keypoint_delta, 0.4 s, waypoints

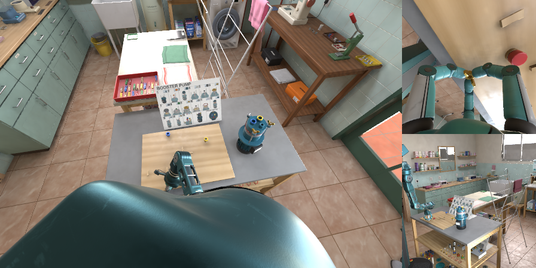R -134 871 231, 0 100 0, 71 0 71, 13, tips 0 -14 136, 13 8 136, -12 7 135. Base. Head 34 57. Camera 899, 0 84 54, 100 0 0

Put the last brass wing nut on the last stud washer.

R570409559504501518496501484t500502499i494497496m505498497 B500500500
